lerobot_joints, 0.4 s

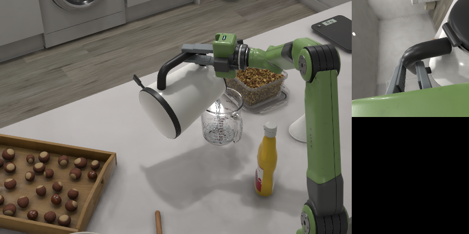R joints 29 22 105 -55 -78 -23, 526 -49 339, 82 57 -9, 0 -15 -99, 22. Camera -441 752 1141, 61 -49 -63, -63 -78 -1
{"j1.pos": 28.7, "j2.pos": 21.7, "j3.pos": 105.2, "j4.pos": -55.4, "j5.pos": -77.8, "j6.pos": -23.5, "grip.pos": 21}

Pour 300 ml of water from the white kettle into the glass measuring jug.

{"j1.pos": 29.0, "j2.pos": 21.9, "j3.pos": 105.1, "j4.pos": -54.5, "j5.pos": -78.8, "j6.pos": -22.3, "grip.pos": 0}
